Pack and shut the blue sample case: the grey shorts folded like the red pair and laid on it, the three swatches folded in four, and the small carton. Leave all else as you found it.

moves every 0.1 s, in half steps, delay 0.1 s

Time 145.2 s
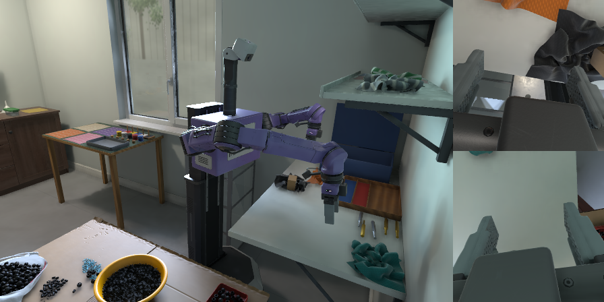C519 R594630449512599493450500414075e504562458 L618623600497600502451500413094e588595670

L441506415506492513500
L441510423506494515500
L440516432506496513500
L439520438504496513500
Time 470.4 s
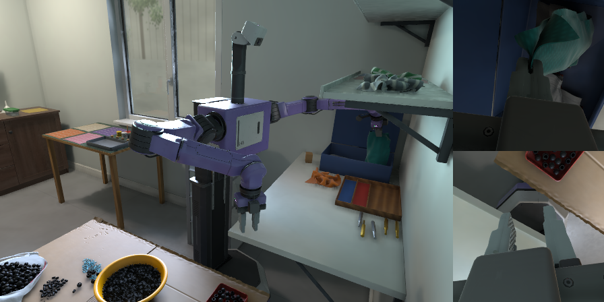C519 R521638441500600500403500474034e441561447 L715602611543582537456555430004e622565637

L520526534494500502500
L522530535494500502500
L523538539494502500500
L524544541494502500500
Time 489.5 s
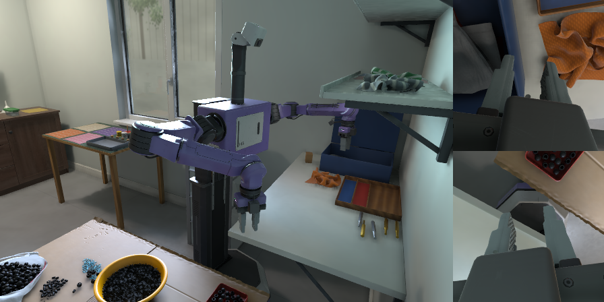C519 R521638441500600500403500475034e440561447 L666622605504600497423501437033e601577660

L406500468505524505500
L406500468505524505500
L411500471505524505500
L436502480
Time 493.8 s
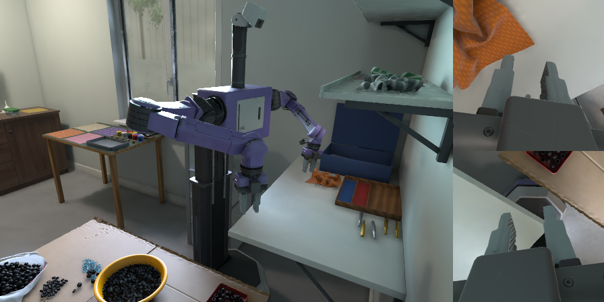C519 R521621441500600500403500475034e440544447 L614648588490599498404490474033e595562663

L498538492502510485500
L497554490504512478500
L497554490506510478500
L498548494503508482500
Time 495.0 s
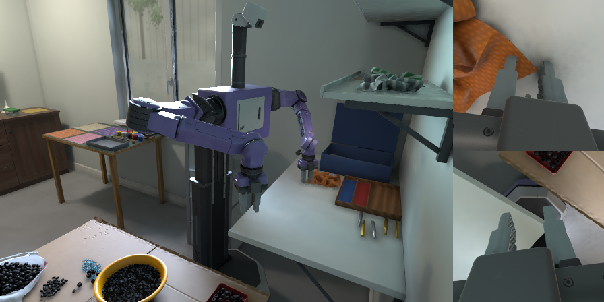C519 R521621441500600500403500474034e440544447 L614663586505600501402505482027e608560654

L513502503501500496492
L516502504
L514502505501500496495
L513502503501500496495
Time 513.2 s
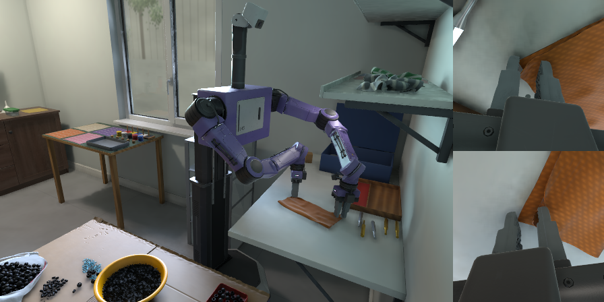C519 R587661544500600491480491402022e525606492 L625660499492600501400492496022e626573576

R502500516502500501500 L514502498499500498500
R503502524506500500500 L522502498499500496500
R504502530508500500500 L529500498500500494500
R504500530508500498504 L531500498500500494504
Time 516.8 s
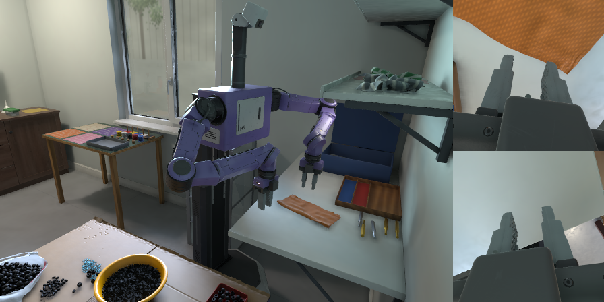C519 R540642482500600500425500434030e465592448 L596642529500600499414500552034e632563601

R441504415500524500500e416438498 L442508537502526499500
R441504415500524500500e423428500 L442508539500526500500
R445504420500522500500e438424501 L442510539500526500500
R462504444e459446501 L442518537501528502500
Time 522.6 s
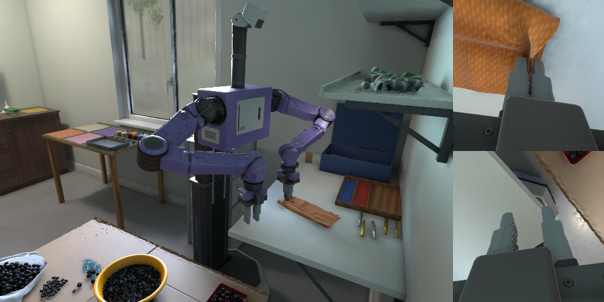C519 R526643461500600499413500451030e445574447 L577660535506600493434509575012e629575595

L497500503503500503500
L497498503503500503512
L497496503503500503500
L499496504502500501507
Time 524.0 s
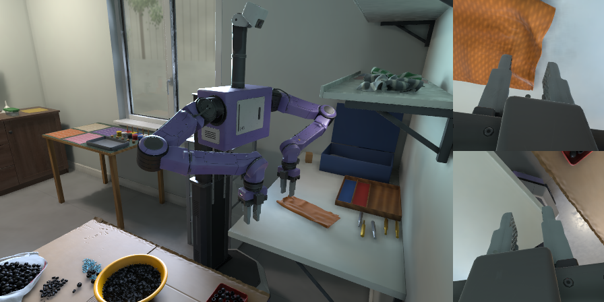C519 R526643461500600499413500451030e445574447 L576655536503600496434505575037e630572595

L501524496500498500500e495518497
L500542494500496500500e492528494
L501544496
L501530498
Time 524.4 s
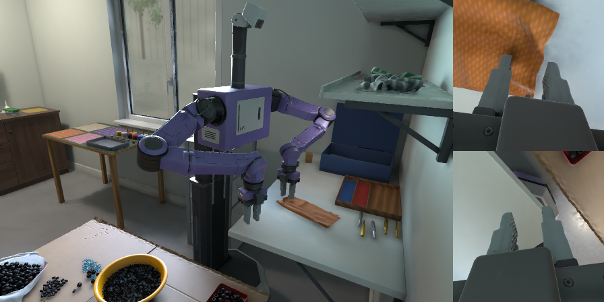C519 R526643461500600499413500451030e445574447 L577659535504600496433505574037e629575594

L500516500
L500512500
hold
hold
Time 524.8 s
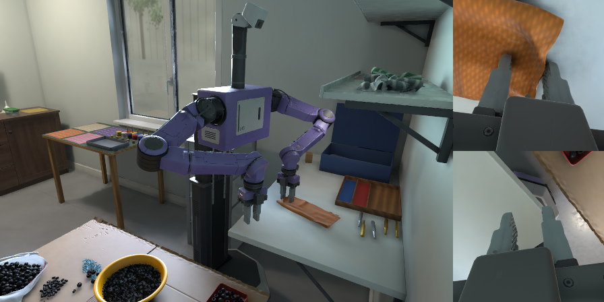C519 R526643461500600499413500451030e445574446 L577663535504600496433505574037e629577593

hold
L501502498500500500495
L503502497500500500489
L505502495498500499500
L505502495498500499495
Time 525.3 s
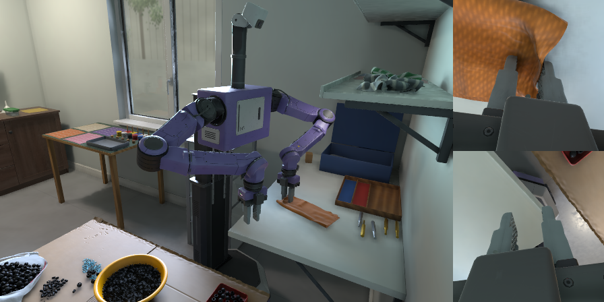C519 R526643461500600499413500451030e445574446 L577663535504600496433505574026e628577593

L507502494497500497500
L507502494497500497494
L507502494497500497500
L507502494495500497495
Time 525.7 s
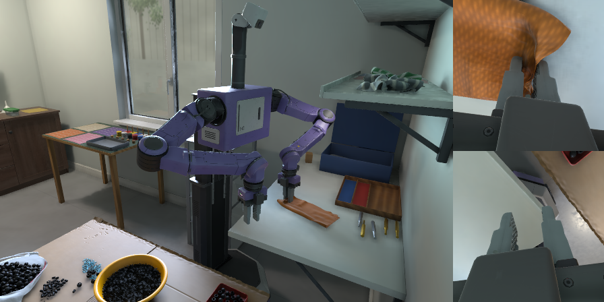C519 R526643461500600499413500451030e445574446 L578663533506600494433508574015e628577593

L507502494495500495500
L505502495495500495495
L505502495495500495495
L505504495
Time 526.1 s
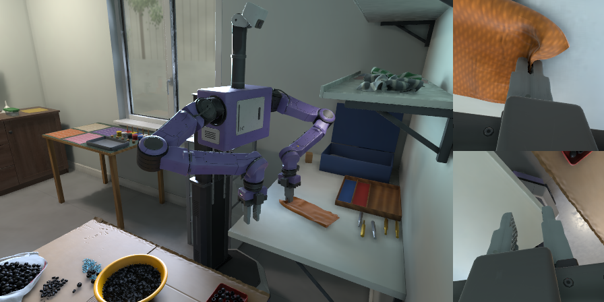C519 R526643461500600499413500451030e445574446 L579663532508599491433512573004e629577593

hold
hold
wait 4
L502494499499500498500
L502486499
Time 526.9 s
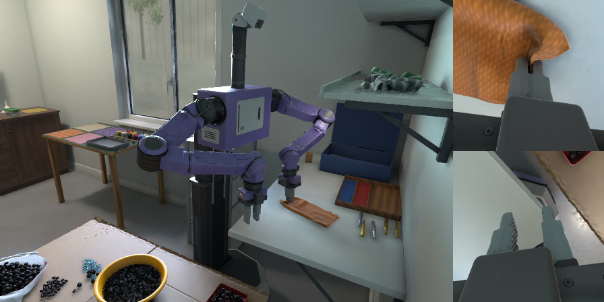C519 R526643461500600499413500451030e445574446 L579663532509599490433513573004e628577593

L500478500498500499500e502494508
L500472500498500499500e503492510
L501460498498498499500e504486507
L505448495499496498500e507478502
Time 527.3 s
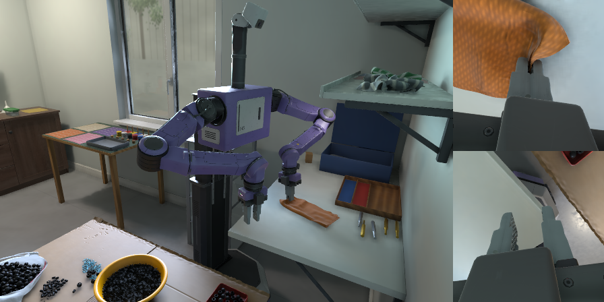C519 R526643461500600499413500451030e445574446 L579660532510599489433515573004e629576594

L508442492500494500500e508470500
L506442492e509468502
L505460495500496500500
L501480498
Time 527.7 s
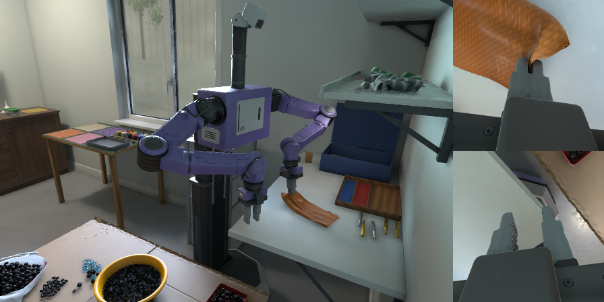C519 R526643461500600499413500451030e445574446 L580650531511599489431516571004e630571595

hold
hold
hold
L507474494
L511446487
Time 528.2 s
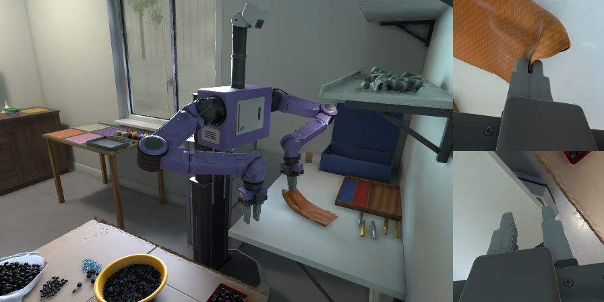C519 R526643461500600499413500451030e445574446 L581647530511599489431516570004e631570594

L517424481e507458502
L517422479499500498500e506458500
L517422479498500499500e505458503
L517422479e504452501
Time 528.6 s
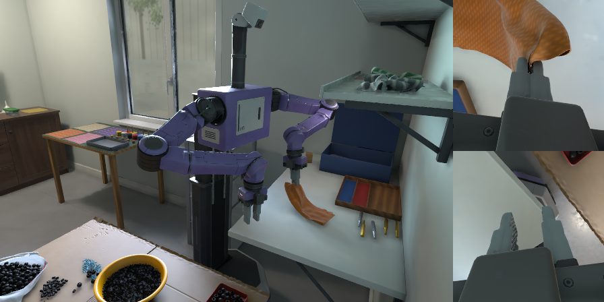C519 R526643461500600499413500451030e445574447 L583637527511599489431516570004e632563595

L517422481e503456503
L519424480499498498500e502458499
L521424480499496498500e501458502
L521426480e501458502
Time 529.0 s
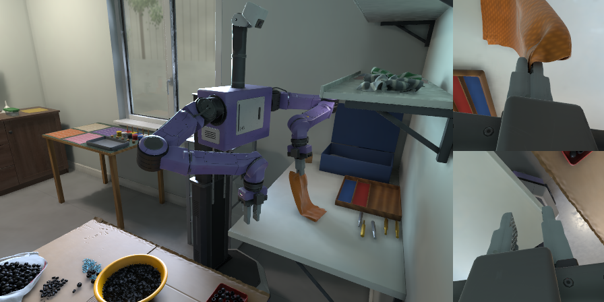C519 R526643461500600499413500451030e445574447 L586623524512599487431517570004e632556595

L521426480499496498500e501458504
L520426482498494499500e496458501
L519428486498488499500e494458500
L518432491499484498500e494456502
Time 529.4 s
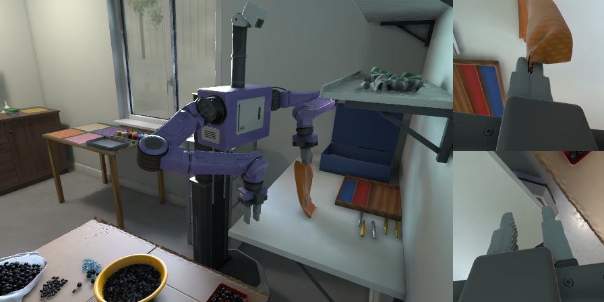C519 R526643461500600499413500451030e445573447 L590609520513598487429518568004e632548595

L519432495499480496500e495458504
L518436497499478496500
L515456500499472496500
L512478505499468498500
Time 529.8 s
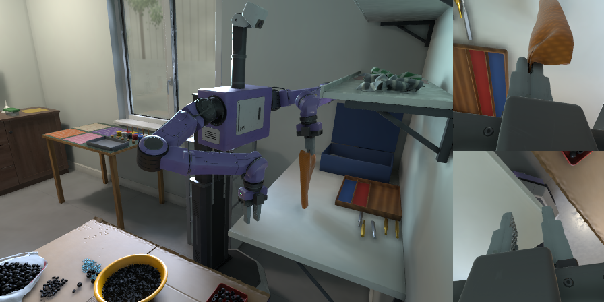C519 R526643461500600499413500451030e445574447 L593597519516598488422520559004e631540596

L508494508498464499500
L508496508497464497500
L509496510497464497500
L509496510499464496500e495484497
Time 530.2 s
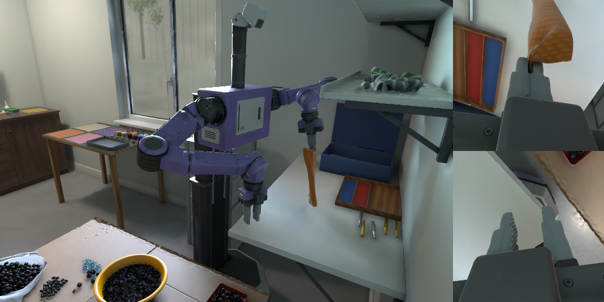C519 R526643461500600499413500451030e445574447 L595594520520598490412522542004e630535596

L509498510499464496500
L510498508499464496500
L510496508497464497500
L509496510498464499500
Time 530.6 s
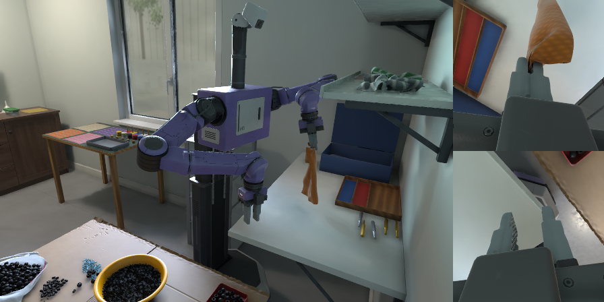C519 R526643461500600499413500451030e445574446 L597594522524597494405525521004e629532595

L509496510498464499500
L509496510497464497500e496484499
L509496510497464497500e495488497
L509498510499464496500
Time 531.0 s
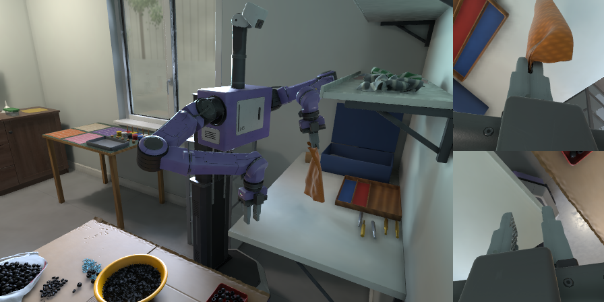C519 R526643461500600499413500451030e445574446 L599593523526597498403526499004e627529595

L509498510499464496500
L511498509501464496500
L511500511501464496500
L512500513500462494500
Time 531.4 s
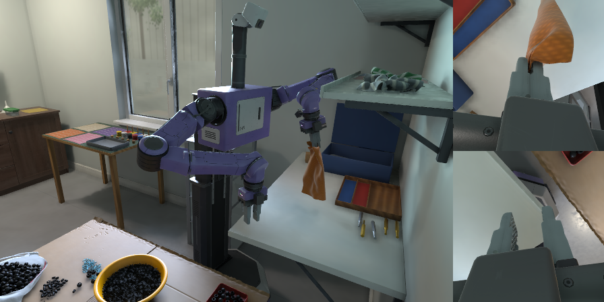C519 R526643461500600499413500451030e445574447 L600593525528596503407528478004e626525595

L512500513500462494500e490482494
L512500513500462494500e490482494
L510498512501462496500e490484492
L510500512501462496500e490480492
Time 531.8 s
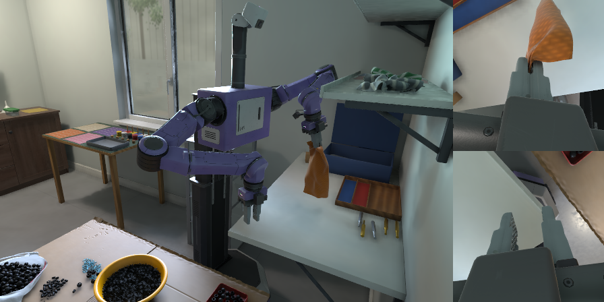C519 R526643461500600499413500451030e445574446 L602593527530595510415531457004e624522594

L510498512501462496500e490482492
L512500513500462494500
L512500513500462494500
L510500512500462494500
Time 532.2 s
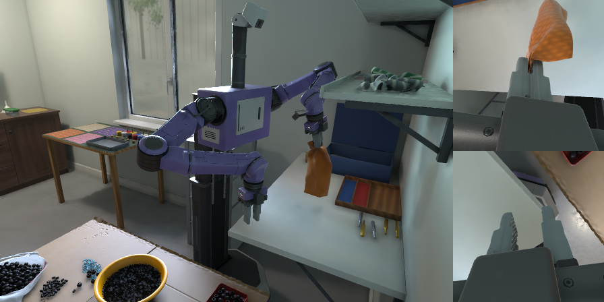C519 R526643461500600499413500451030e445574447 L604593529530594518429534439004e623518593

L510500512503462495500
L509498510501466496500e490488494
L507500509501476496500e495494497
hold
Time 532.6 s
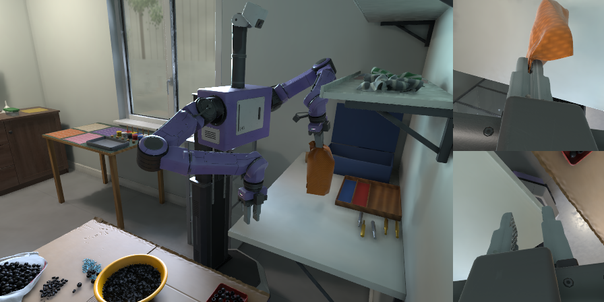C519 R526643461500600499413500451030e445574447 L606593532528593525446537424004e620515591

hold
hold
hold
hold
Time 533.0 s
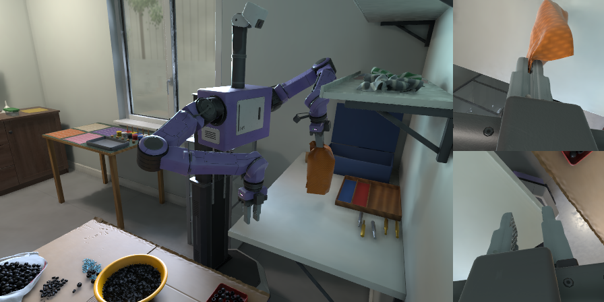C519 R526643461500600499413500451030e445574447 L606593532528592527450537422004e620515591

R500498500 L500498500
Re500504500 Le499504502
Re498510499 Le495508505
Re498518499 Le492516508
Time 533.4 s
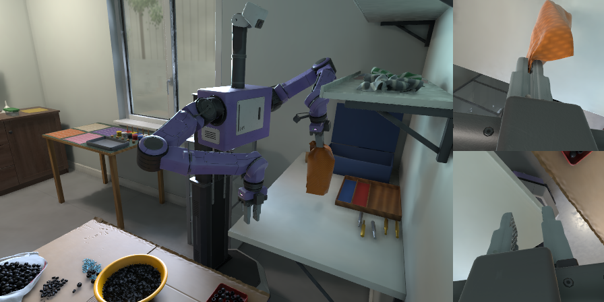C519 R526643461500600499413500451030e445574446 L606593532528592527450537422004e620515592

R500498500e497522497 L500498500e491518511
Re497526497 Le489522511
Re497528497 Le487524512
Re497532497 Le485526513
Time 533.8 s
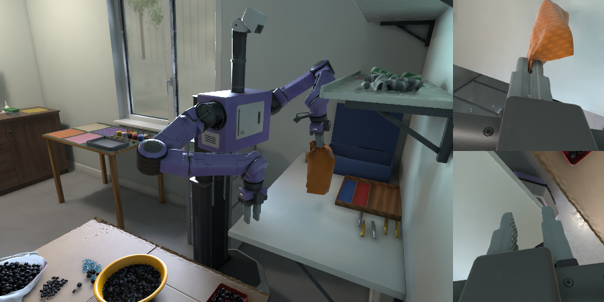C519 R526643461500600499413500451030e444577446 L606593532528592526450537422004e619518593

R500500500e499532496 L500500500e485526513
Re499528498 Le486524510
Re499524498 Le489520507
R500502500e499518498 Le493516504
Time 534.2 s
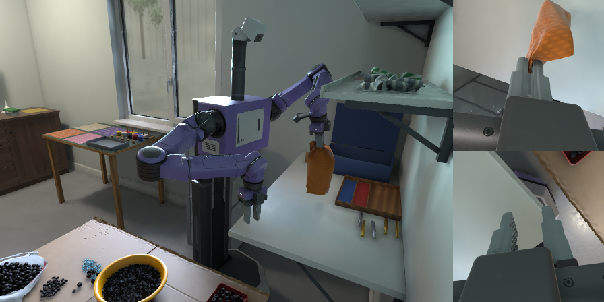C519 R526643461500600499413500451030e444583446 L606593532528592526450537422004e616523595

Re504512499 L500502500
hold
hold
hold
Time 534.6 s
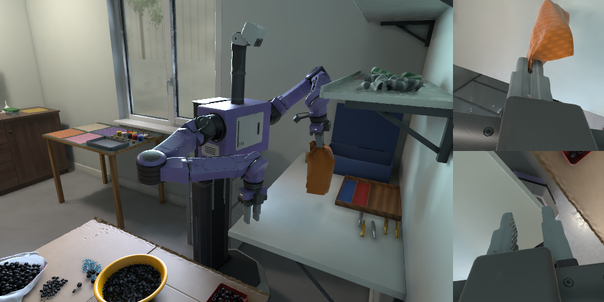C519 R526643461500600499413500451030e444585445 L606593532528592527450537422004e615525596

R500500500
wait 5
L523500531503500497500
L546500560509500493500
L565502584510500491500e511514576
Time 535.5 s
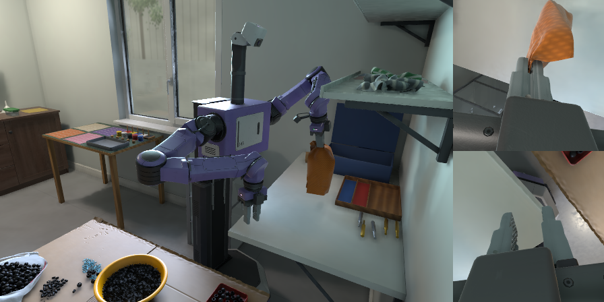C519 R526643461500600499413500451030e444585445 L608593534528592528451539422004e615525597

L568502589511500489500e511522578
L568504589511500489500e509526578
L568502587511500489500e505528578
L572502580512500490500e506534575
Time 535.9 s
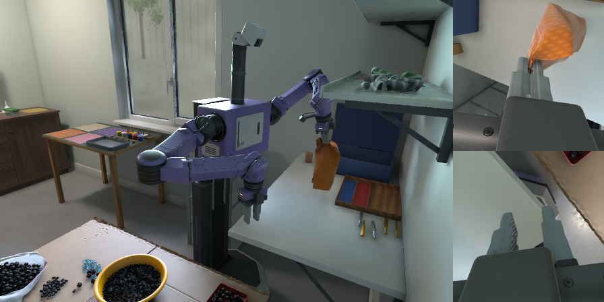C519 R526643461500600499413500451030e444585445 L619593548533589532453545425004e617528611

L576500572510502491500e507540571
L581500569510502491500e505546565
L583500566508502492500
L585502566509500493500
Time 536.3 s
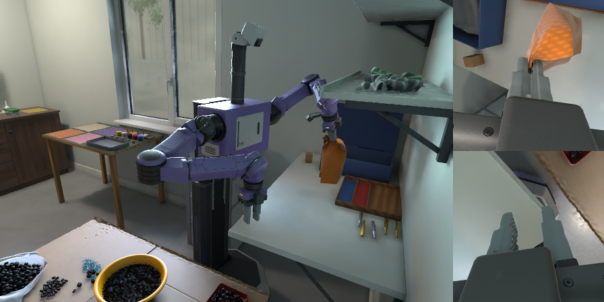C519 R526643461500600499413500451030e444585445 L633594563539584537455553428004e618535624

L580500563509500493500
L556500545
hold
hold
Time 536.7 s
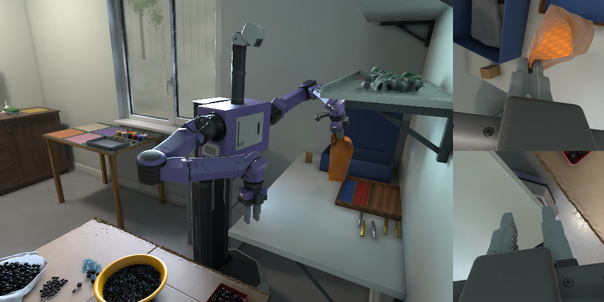C519 R526643461500600499413500451030e444585445 L645594573541582541456556430004e618544634

hold
hold
hold
hold
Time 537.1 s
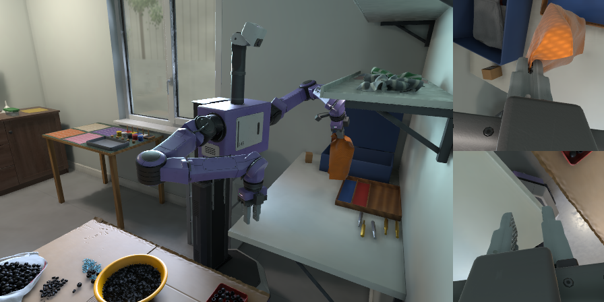C519 R526643461500600499413500451030e444585445 L646594573541581541456557431004e618544634

L507500502
L535500505501500498500
L569500510e512532505
L594500516501502496500
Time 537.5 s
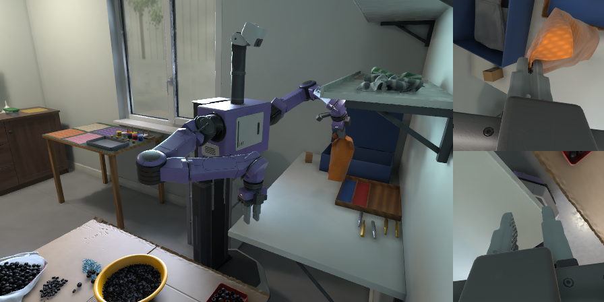C519 R526643461500600499413500451030e444585445 L649594573542581541457558431004e618544634

L604500517501502496500
L604500517503502495500
L602498515503502495500
L592498512
